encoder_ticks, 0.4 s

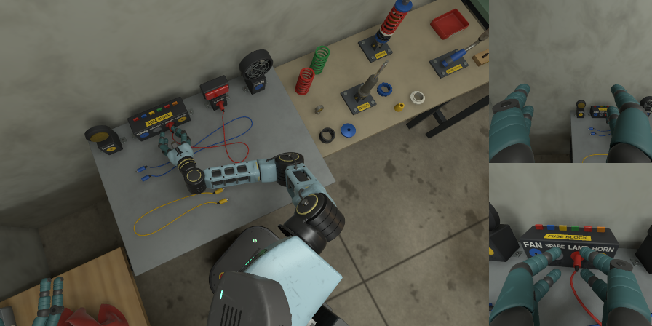R joints 30 27 -56 97 149 71 -9, 612 -174 86, 91 -28 -30, -30 -96 0, 25, tips 19 -21 131, 19 21 131, -19 23 131, -19 -23 131. L joints 95 118 -56 141 -68 29 -81, 410 285 508, 90 -43 -7, -43 -90 3, 112, tips 19 66 131, 19 -66 131, -19 -66 131, -19 66 131. Torso joints 689. Base. Camera 161 -68 1127, 17 -19 -97, -74 -67 0
2384,2361,1409,3154,3741,2858,1947,25,19,-21,131,19,21,131,-19,23,131,-19,-23,131,3132,3386,1409,3654,1275,2381,1126,112,19,66,131,19,-66,131,-19,-66,131,-19,66,131,689,0,0,2048

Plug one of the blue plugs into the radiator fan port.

2335,2506,1363,3222,3548,2565,2108,26,19,-20,131,19,21,131,-19,21,131,-19,-20,131,3130,3386,1410,3653,1274,2382,1127,112,19,66,131,19,-66,131,-19,-66,131,-19,66,131,688,0,0,2048
